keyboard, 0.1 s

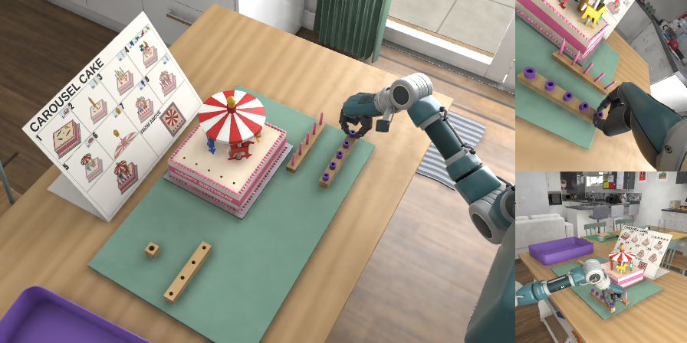R 239 1092 871, 1 100 0, -86 1 51, 3, tips 15 35 124, 16 61 125, 6 44 69, -10 40 61, -21 40 55. Base. Camera 1143, 0 82 57, 100 0 0

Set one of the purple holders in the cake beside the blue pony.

> x3
